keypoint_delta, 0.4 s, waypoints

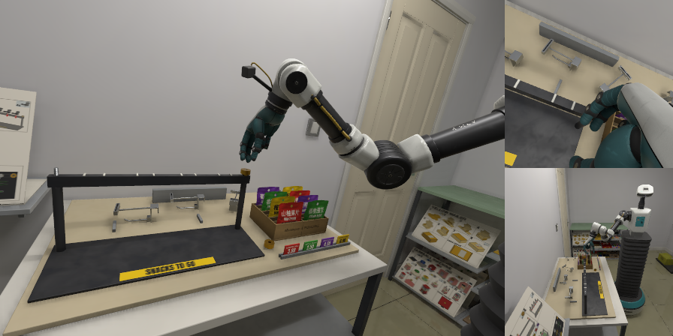R 10 116 603, -11 93 -35, -35 29 89, 38, tips 15 20 125, 24 73 125, 6 73 126, -10 40 66, -21 39 60. Base. Camera 1230, 3 24 97, 99 -14 0

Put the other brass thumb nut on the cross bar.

R505496479521494493483486458t500500500r500500500l500500500 B500500500
